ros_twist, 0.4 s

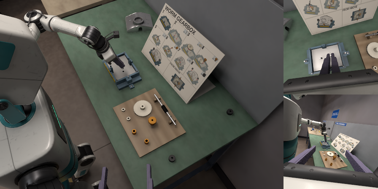R 280 -266 234, 47 87 -12, 88 -45 14, 128. L 496 258 78, 42 -3 -91, -7 -100 0, 7. Base. Camera 250 -445 936, 25 48 -84, 88 -48 -2

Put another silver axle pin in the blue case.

right_twist: {linear: {x: 0.000, y: 0.000, z: 0.000}, angular: {x: 0.00, y: 0.00, z: 0.00}}
right_gripper: {position: 0.128}
left_twist: {linear: {x: -0.001, y: 0.001, z: -0.021}, angular: {x: 0.00, y: -0.01, z: 0.00}}
left_gripper: {position: 0.000}
cmd_vel: {linear: {x: 0.000, y: 0.000}, angular: {z: 0.000}}
